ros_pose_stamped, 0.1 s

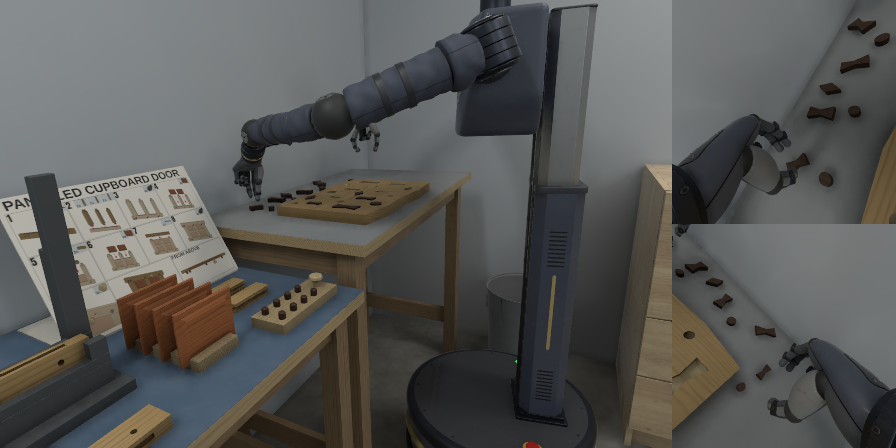R 470 -386 972, 0 0 -100, 100 0 0, 50, tips 15 14 124, 23 80 125, 6 79 125, -10 40 66, -21 39 60. L 710 60 888, 5 -5 -100, -69 72 -8, 32, tips 15 -23 124, 24 -70 125, 7 -70 125, -10 -41 66, -21 -39 59. Base. Camera 92 1173 1133, 30 -91 -27, -95 -30 -5
right_pose: {position: {x: 0.4702, y: -0.3855, z: 0.9724}, orientation: {x: -0.706, y: -0.708, z: -0.001, w: 0.001}}
right_gripper: {position: 0.0505}
right_thumb: {thumb_x: 0.0151, thumb_y: 0.0140, thumb_z: 0.1240}
right_index: {index_x: 0.0233, index_y: 0.0796, index_z: 0.1251}
right_middle: {middle_x: 0.0061, middle_y: 0.0793, middle_z: 0.1253}
right_ring: {ring_x: -0.0099, ring_y: 0.0400, ring_z: 0.0664}
right_little: {little_x: -0.0213, little_y: 0.0390, little_z: 0.0599}
left_pose: {position: {x: 0.7097, y: 0.0602, z: 0.8876}, orientation: {x: -0.376, y: 0.926, z: -0.036, w: 0.015}}
left_gripper: {position: 0.0316}
left_thumb: {thumb_x: 0.0149, thumb_y: -0.0235, thumb_z: 0.1239}
left_index: {index_x: 0.0236, index_y: -0.0701, index_z: 0.1249}
left_middle: {middle_x: 0.0065, middle_y: -0.0700, middle_z: 0.1251}
left_ring: {ring_x: -0.0100, ring_y: -0.0405, ring_z: 0.0659}
left_little: {little_x: -0.0214, little_y: -0.0392, little_z: 0.0595}
base: {forward: 0.0000, left: 0.0000, turn_left: 0.000}

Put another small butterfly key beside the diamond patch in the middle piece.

right_pose: {position: {x: 0.4703, y: -0.3856, z: 0.9723}, orientation: {x: -0.706, y: -0.708, z: -0.001, w: 0.001}}
right_thumb: {thumb_x: 0.0152, thumb_y: 0.0147, thumb_z: 0.1240}
right_index: {index_x: 0.0233, index_y: 0.0798, index_z: 0.1251}
right_middle: {middle_x: 0.0061, middle_y: 0.0792, middle_z: 0.1258}
right_ring: {ring_x: -0.0099, ring_y: 0.0401, ring_z: 0.0669}
right_little: {little_x: -0.0210, little_y: 0.0391, little_z: 0.0600}
left_pose: {position: {x: 0.7095, y: 0.0603, z: 0.8830}, orientation: {x: -0.374, y: 0.927, z: -0.034, w: 0.016}}
left_gripper: {position: 0.0319}
left_thumb: {thumb_x: 0.0150, thumb_y: -0.0233, thumb_z: 0.1240}
left_index: {index_x: 0.0236, index_y: -0.0702, index_z: 0.1249}
left_middle: {middle_x: 0.0065, middle_y: -0.0703, middle_z: 0.1250}
left_ring: {ring_x: -0.0100, ring_y: -0.0405, ring_z: 0.0660}
left_little: {little_x: -0.0211, little_y: -0.0392, little_z: 0.0597}
base: {forward: -0.0001, left: 0.0000, turn_left: 0.000}
